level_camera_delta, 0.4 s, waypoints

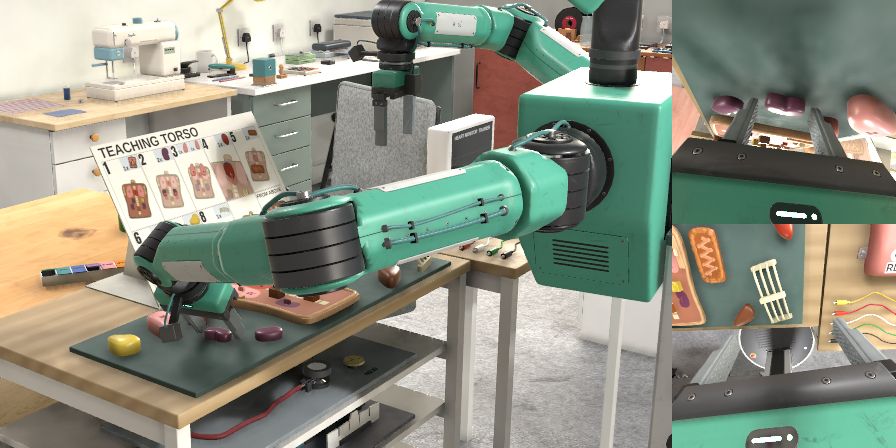R 110 376 1839, 0 100 0, 48 0 88, 110. L -185 603 1449, 25 77 58, -92 1 39, 59. Camera 1411, 0 29 96, 100 0 0

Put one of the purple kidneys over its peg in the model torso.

R500500500500500500500 L497488492501500501500
